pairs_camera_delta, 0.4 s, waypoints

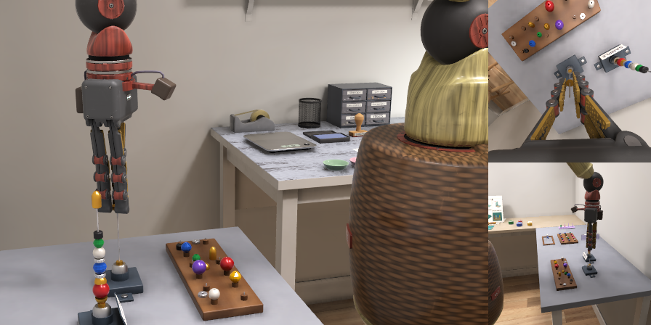R -189 51 989, 0 96 26, -16 26 -95, 14. Camera 449, 1 -97 -26

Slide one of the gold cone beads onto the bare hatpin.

position x=-1 y=+59 z=+16 rotation rx=-0.1 ry=-0.1 rz=+0.3 grip=-5
